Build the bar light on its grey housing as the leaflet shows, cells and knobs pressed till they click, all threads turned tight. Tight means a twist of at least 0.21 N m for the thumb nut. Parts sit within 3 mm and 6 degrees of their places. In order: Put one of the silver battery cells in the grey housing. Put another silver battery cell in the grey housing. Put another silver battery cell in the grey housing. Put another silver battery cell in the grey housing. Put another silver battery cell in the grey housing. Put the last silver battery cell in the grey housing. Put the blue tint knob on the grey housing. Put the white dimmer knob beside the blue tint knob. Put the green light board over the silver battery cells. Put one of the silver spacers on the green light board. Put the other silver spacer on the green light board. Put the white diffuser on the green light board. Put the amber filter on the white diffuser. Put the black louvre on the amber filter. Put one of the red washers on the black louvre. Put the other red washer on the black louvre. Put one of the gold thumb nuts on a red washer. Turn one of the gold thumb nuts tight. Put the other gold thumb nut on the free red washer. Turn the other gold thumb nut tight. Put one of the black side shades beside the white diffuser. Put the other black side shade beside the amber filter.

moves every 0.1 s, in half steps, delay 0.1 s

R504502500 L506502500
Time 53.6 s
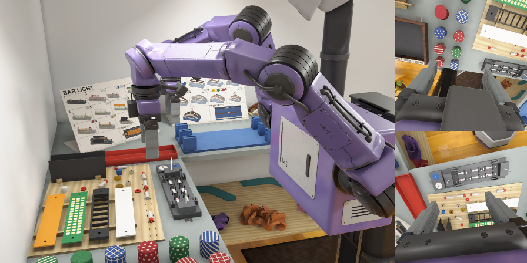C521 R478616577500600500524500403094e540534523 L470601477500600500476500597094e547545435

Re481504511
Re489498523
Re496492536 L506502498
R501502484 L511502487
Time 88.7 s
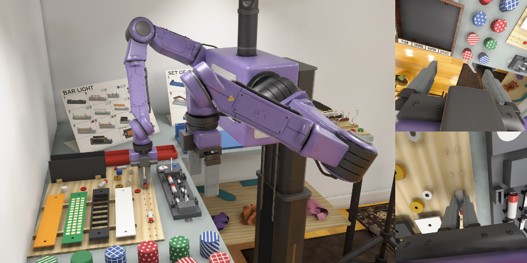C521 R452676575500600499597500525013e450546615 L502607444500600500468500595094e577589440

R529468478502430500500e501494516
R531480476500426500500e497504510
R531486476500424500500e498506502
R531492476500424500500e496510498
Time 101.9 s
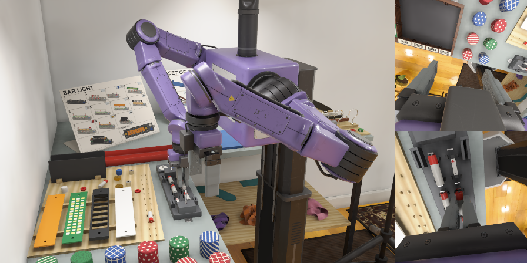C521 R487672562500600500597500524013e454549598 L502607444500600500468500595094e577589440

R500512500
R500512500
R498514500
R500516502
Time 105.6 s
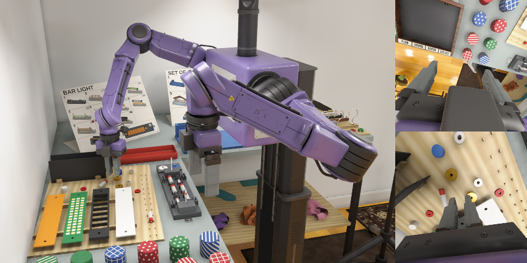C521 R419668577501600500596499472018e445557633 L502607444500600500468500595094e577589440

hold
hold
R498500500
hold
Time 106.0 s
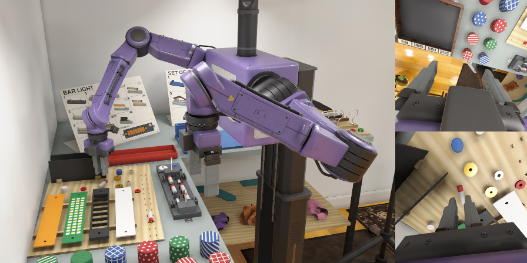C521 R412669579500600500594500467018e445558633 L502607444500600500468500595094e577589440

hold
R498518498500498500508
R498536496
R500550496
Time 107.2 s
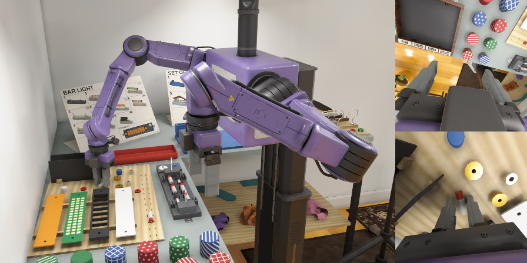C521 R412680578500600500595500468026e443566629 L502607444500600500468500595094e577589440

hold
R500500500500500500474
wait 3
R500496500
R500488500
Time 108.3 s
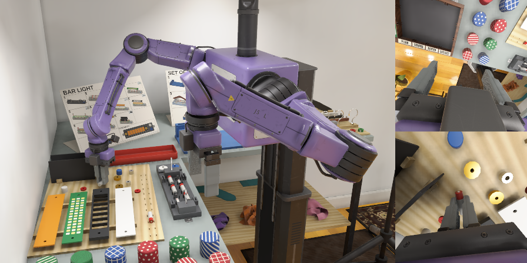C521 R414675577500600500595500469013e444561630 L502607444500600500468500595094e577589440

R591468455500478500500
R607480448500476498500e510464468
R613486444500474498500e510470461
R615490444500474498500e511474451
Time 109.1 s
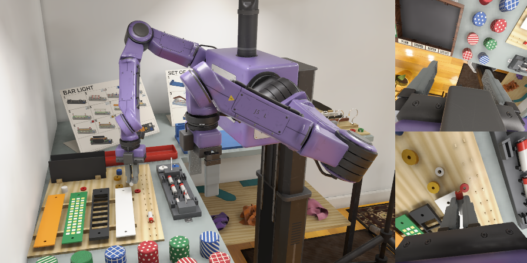C521 R445669562500600500600500494013e448551618 L502607444500600500468500595094e577589440

R617492444498472498500e522488427
R617492444500472498500e524492425
R613496446500474500500e526498421
R609504448500476500500
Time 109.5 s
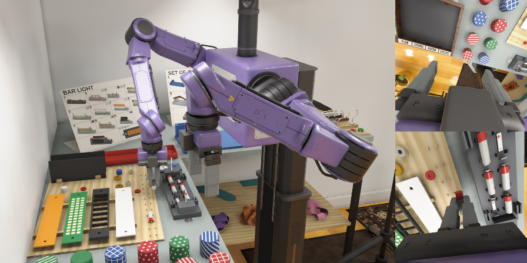C521 R465667553500600500599500510013e451548605 L502607444500600500468500595094e577589440

R591516457498480500500
R566530470498484498500
R539532482
hold
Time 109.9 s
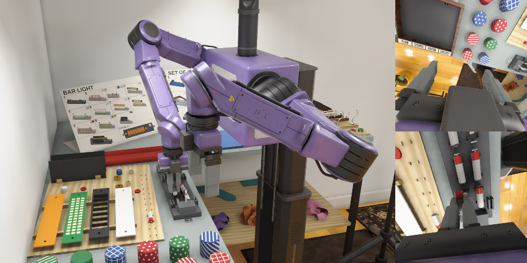C521 R482670544500600500597500523013e456551591 L502607444500600500468500595094e577589440

hold
hold
hold
R500500500
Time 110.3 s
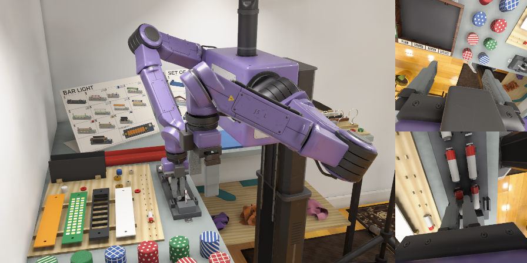C521 R483672544501600500597499524013e457551590 L502607444500600500468500595094e577589440

hold
R500504500502500502500
R500508502
R500510502
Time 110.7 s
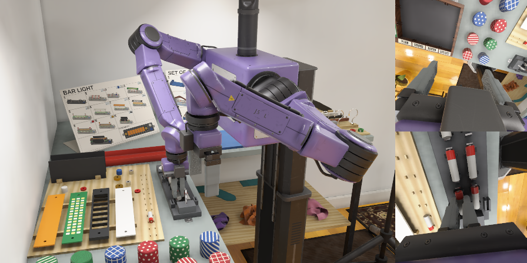C521 R483672544500600500597500524013e457552589 L502607444500600500468500595094e577589440

R500510500
R500510500
R498512500
hold
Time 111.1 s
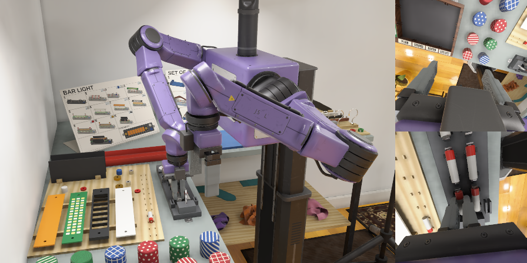C521 R483674544500600500597500524013e457553588 L502607444500600500468500595094e577589440

hold
hold
R500500500
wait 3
R500500500500500500510
R500500500500500500505
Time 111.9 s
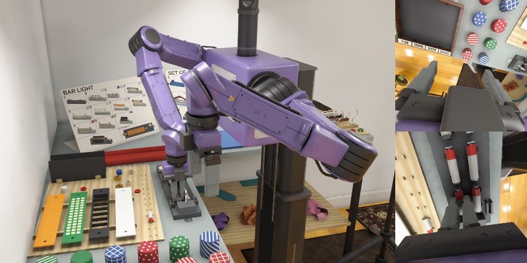C521 R483675544500600500597500524013e457553588 L502607444500600500468500595094e577589440

hold
R496500500
hold
R498488500
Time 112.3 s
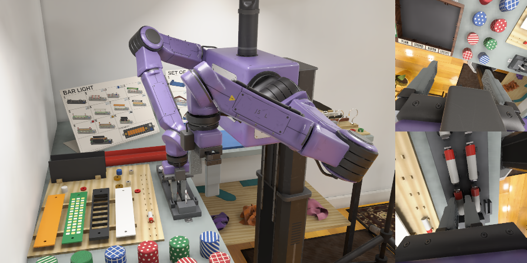C521 R483675544500600500597500524017e457553588 L502607444500600500468500595094e577589440

R498474500
R506470502
R514476507
R522494509
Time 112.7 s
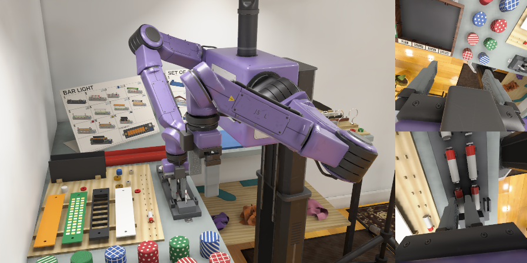C521 R483672544500600501597500524018e457551589 L502607444500600500468500595094e577589440

R520504505
R512512503
R506518502
R502520502
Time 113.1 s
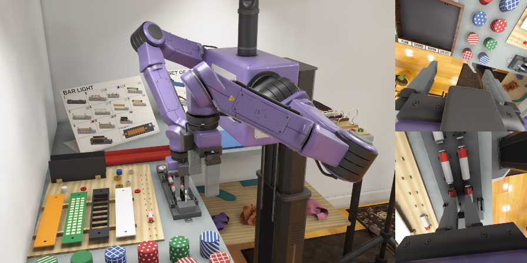C521 R486672545500600500597500524018e459550587 L502607444500600500468500595094e577589440

R500520502
R500520502
R500520502
hold
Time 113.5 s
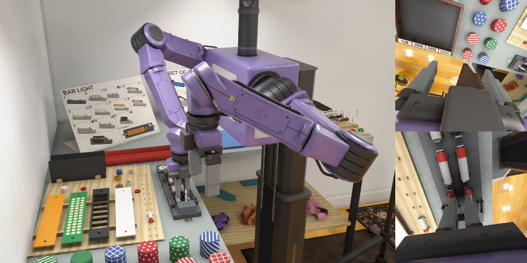C521 R487673545499600500597501524017e459550586 L502607444500600500468500595094e577589440

hold
R500510502e494512502
R498500502
R498496502
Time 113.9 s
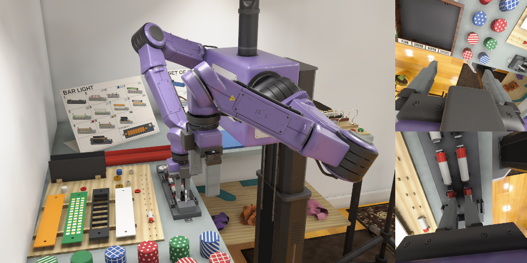C521 R487673545499600500597501524018e459550586 L502607444500600500468500595094e577589440

hold
hold
R502498500
hold
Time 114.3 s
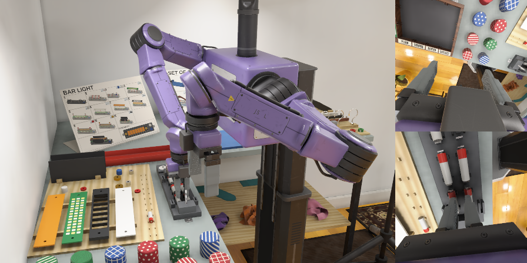C521 R486673545500600500597500524018e459551587 L502607444500600500468500595094e577589440

hold
R500498500500500500509
R498492498
R488478491496500500500
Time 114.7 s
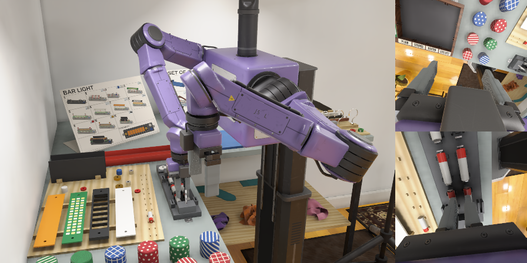C521 R487673545500600500597500524023e459551587 L502607444500600500468500595094e577589440

R475464479490502497500
R450466455480502495500
R428478432470504494500e461518554
R409492413462504492500e453540555
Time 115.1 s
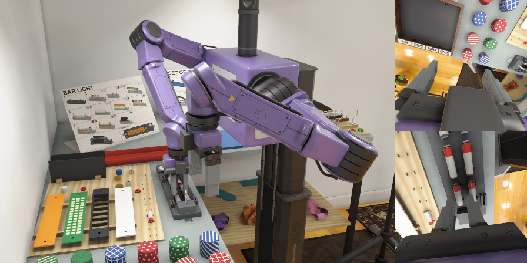C521 R483668542501600496597500523027e457548591 L502607444500600500468500595094e577589440

R401502408460504492500e451560553
R408506417464504492500e457562546
R426508434470504494500
R452504457480502497500
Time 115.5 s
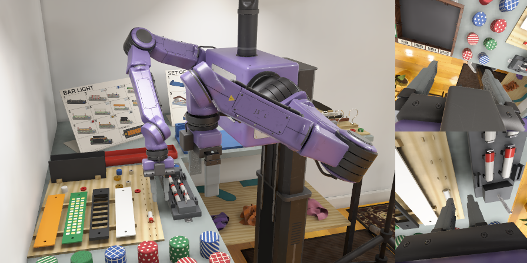C521 R468668527505597475598500521027e449557600 L502607444500600500468500595094e577589440

hold
hold
hold
hold
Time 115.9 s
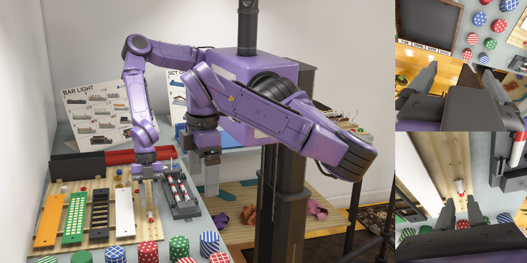C521 R462668522507594467598500521027e447561603 L502607444500600500468500595094e577589440

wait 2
R500504500512502503500
R500506502526502505500
R500508502536502506500
R502508502540500506500
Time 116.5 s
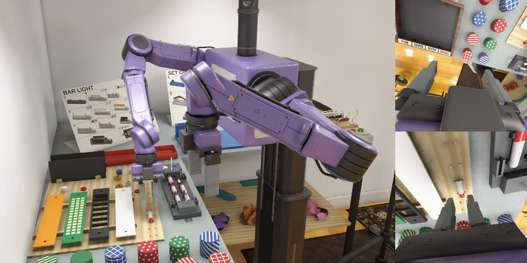C521 R462669522505596472598500520027e448561600 L502607444500600500468500595094e577589440

R502508500540500506500
R502510502536500506500
R502532502526500505500e519530453
R500556502
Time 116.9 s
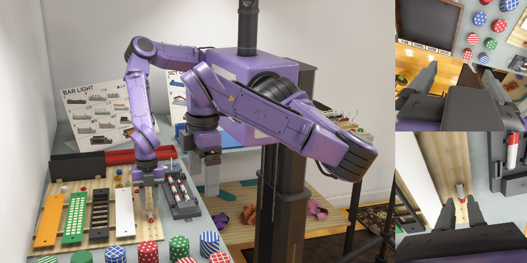C521 R462670522501600496598500520027e453563588 L502607444500600500468500595094e577589440

R500560502
R498544500
R500522500
hold
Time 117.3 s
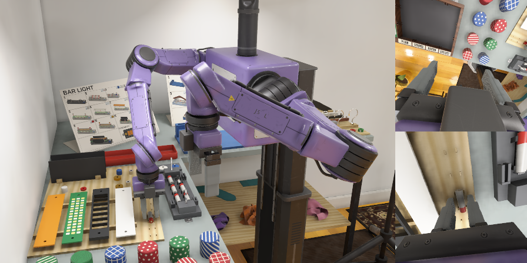C521 R462679522500600500598500520027e454568585 L502607444500600500468500595094e577589440

hold
hold
hold
R500500502500500500473
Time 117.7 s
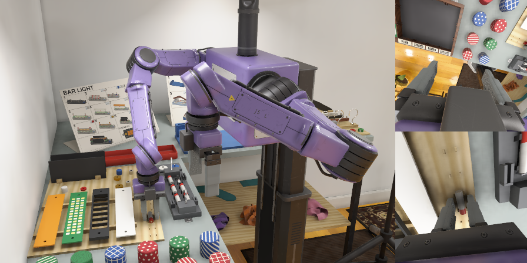C521 R462680522500600500598500520027e454569585 L502607444500600500468500595094e577589440

hold
hold
R500500500
R500498500
R500490500
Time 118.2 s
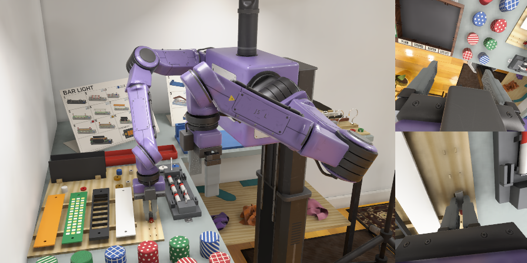C521 R462680522500600500598500520013e454569585 L502607444500600500468500595094e577589440

R500480502500498500500
R503464510500484500500
R507454520500466500500
R512456533500448500500e482472543
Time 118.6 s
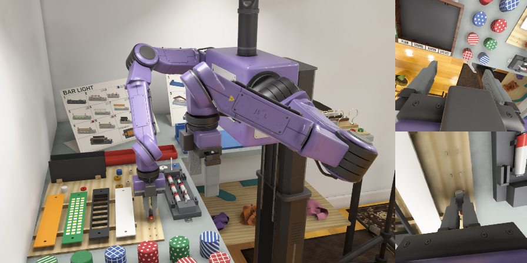C521 R462676523500600500597500524013e454567586 L502607444500600500468500595094e577589440

R514466541500436500500
R516476543500432500500
R516482543502430500500
R516486543502430500500e484494539
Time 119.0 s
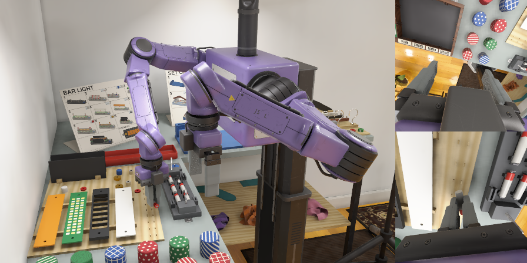C521 R465670530500600499582500557013e451563593 L502607444500600500468500595094e577589440

R516488543502428500500e482502541
R516492543500430500500
R516492543500430500500
R516492543500430500500
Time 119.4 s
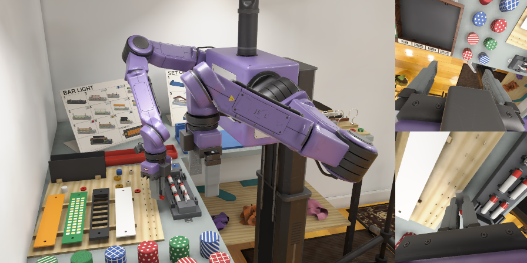C521 R467668537500600500553500585013e448562599 L502607444500600500468500595094e577589440

R516492543502430500500e488500539
R516492543502430500500e488504541
R516492543502430500500e488508541
R514492543500430500500
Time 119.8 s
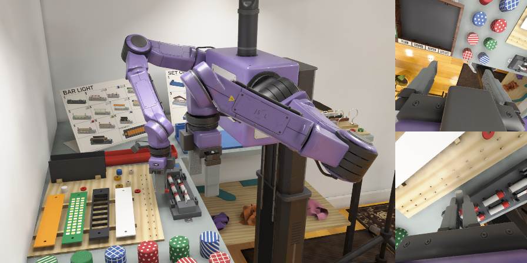C521 R470667544500600500515500599013e446562606 L502607444500600500468500595094e577589440

R514492541500434498500
R510496529500454498500
hold
R502500506500492500500
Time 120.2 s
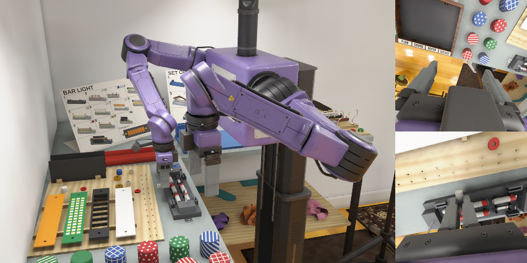C521 R472666550500600500479500598013e444562613 L502607444500600500468500595094e577589440

hold
hold
hold
R500498498 B500500499
R502500496500498500500 L496500502 B500500495
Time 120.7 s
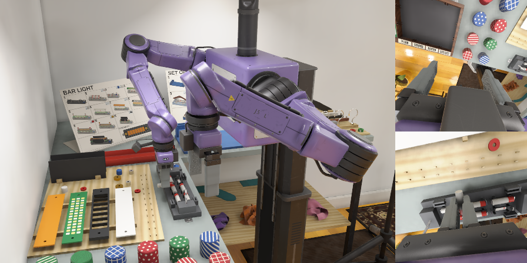C521 R472666550500600500479500598013e444562613 L502607444500600500468500595094e577589440

R502500492 L490500503500502500500 B500500490
R502500492500496500500 L484500507500504500500 B500500485
R500500492 L479498509500506500500 B500500482
R503500490500496500500 L479498511 B500500480
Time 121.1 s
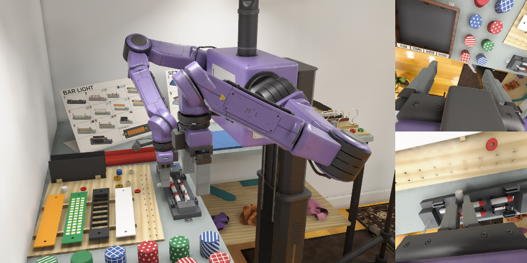C521 R472666551500600500480500598013e445562615 L497607446500600500472500596094e573588439

R505500486500494500500 L483500509500504500500 B500500480
R505498482500494500500 L492500506 B500500483
R505498480500492500500 L502500498 B500500487
R505500480500494500500 L510500495500498502500 B500500492
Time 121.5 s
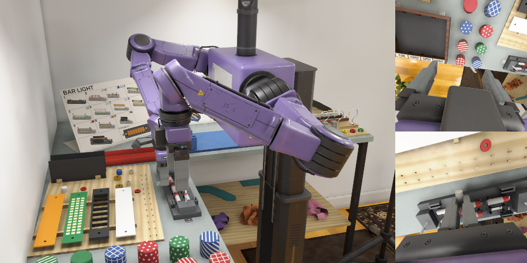C521 R471666553500600500482500598013e448563618 L488607451501600500479500598094e564585437

R505500482500494500500 L519500491500496502500
R505500484500494500500 L521500489500494500500
R505500486 L521500491
L514500493
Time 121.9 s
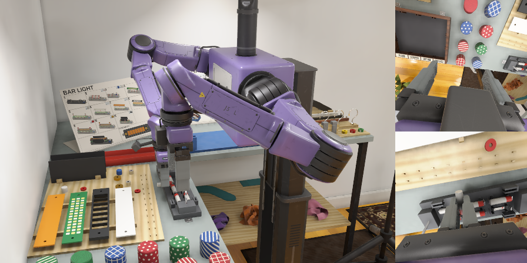C521 R472666551500600500480500598013e449563617 L489607450500600500478500597094e564588437

R502500494500498500500 L508500496500498500500
hold
R500498500
hold
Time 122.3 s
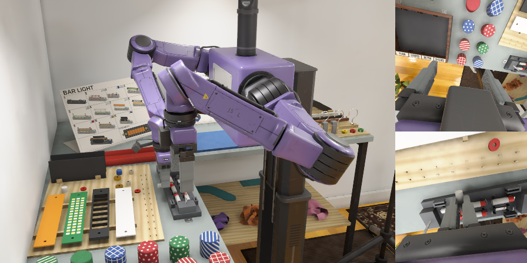C521 R472666550500600500478500598013e449564616 L491607449500600500477500597094e565590438

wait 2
R505500514500478500500
R510500529500454500500
R514500541500436500500
R516500543500430500500e494508540
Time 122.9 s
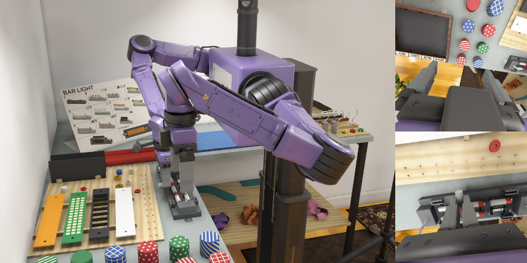C521 R473666552500600500469500595013e449564617 L491608449500600500477500597094e565590438

R516500545500428500500e494512544
R516500545500428500500e496512542
R516500545500428500500e498508540
R516500543502428500500e498508538
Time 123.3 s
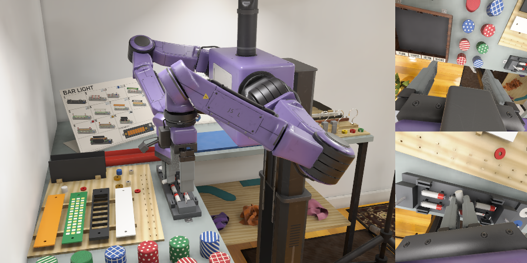C521 R475666559500600500433500574013e448565624 L491607449500600500477500597094e565590438

R518500545502428500500
R516502545502428500500
R518504545500428498500
R516506543500428498500e502512538
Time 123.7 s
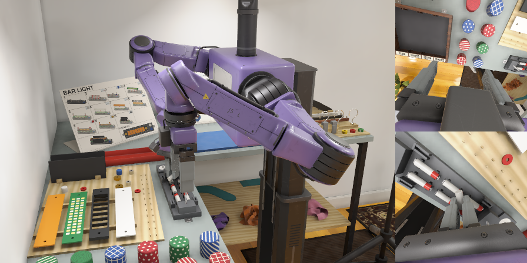C521 R478666567500600500409500541013e448566631 L491607449500600500477500597094e565590438

R516508543500428500500e502516538
R516514543500430500500
R514526539500438500500
R512534533500448500500
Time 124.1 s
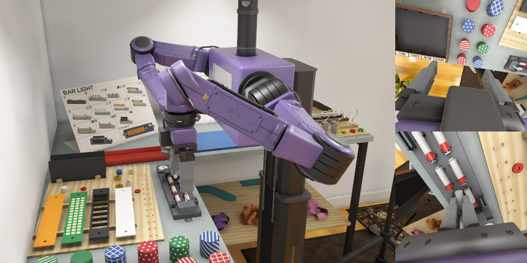C521 R481667574500600500400500500013e448568637 L491607449500600500477500597094e565590438

R509530521500468500500
R503516510500484500500
hold
R500500500
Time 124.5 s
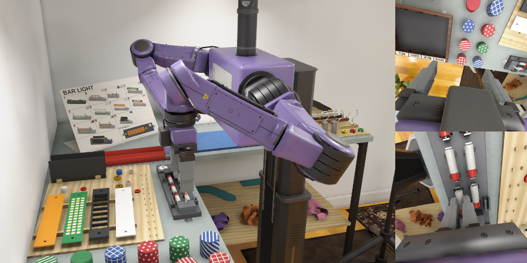C521 R482672578500600500403500477013e448571639 L491607449500600500477500597094e565590438

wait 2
R500504498
R500508496500498500500
R500512496
R502512498
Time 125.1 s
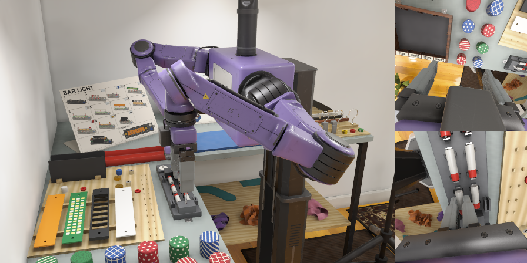C521 R482673578500600500403500476013e448572638 L491607449500600500477500597094e565590438

R502512500
R502510502
R500508500
hold
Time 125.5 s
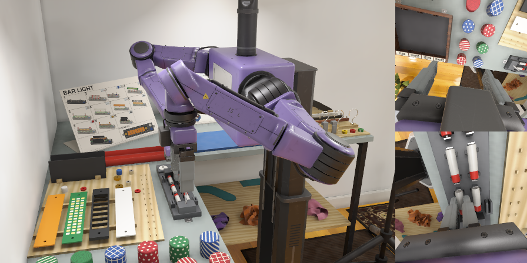C521 R483674578500600500403500475013e447572638 L491607449500600500477500597094e565590438

hold
hold
R500500500
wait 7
R500500500500500500510
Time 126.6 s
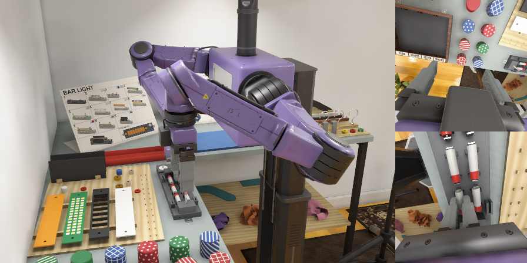C521 R483674578500600500403500475013e447572638 L491607449500600500477500597094e565590438

R500500500500500500505
hold
R504492500
R504478500
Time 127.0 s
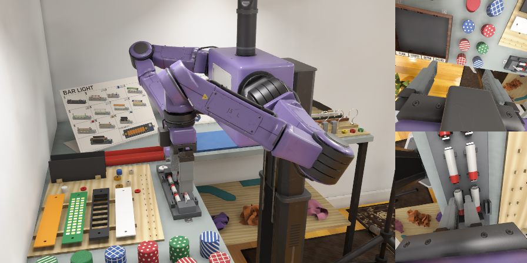C521 R482674578500600500403500475017e447572638 L490608449500600500477500597094e565590438

R496472498
R488474497
R480490495
R480504495
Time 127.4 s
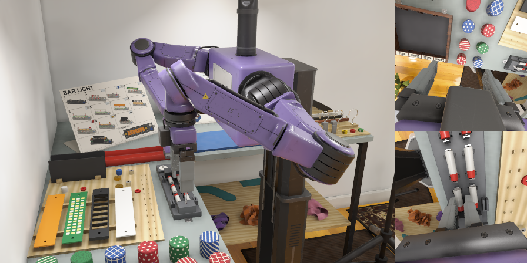C521 R481671577500600500403500475018e448569639 L491607449500600500477500597094e565590438

R486512497
R492518500
R498518500
R498522500
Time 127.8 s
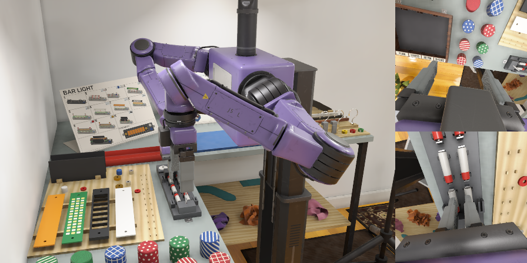C521 R479672577500600500403500475018e448570639 L491607449500600500477500597094e565590438

R498524500e498524496
R498524500
hold
R498522500
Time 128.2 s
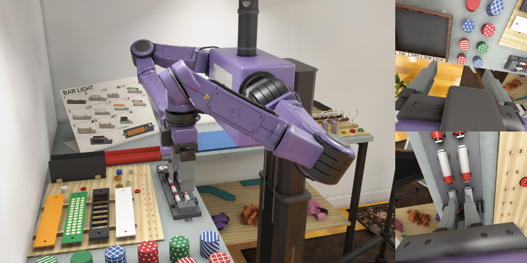C521 R479673577500600500403500475018e448571639 L491607449500600500477500597094e565590438

R498514500
R498504500
R498500500
R498498500
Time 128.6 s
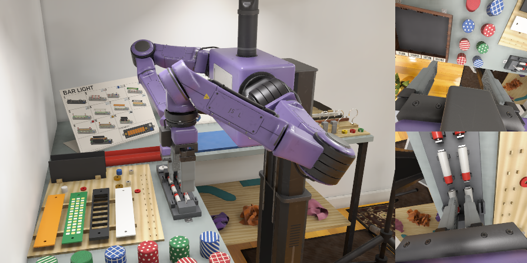C521 R479673577501600500403501475018e448571639 L491608449500600500477500597094e565590438

hold
hold
hold
R500498500500500500517
R498492502500502500500
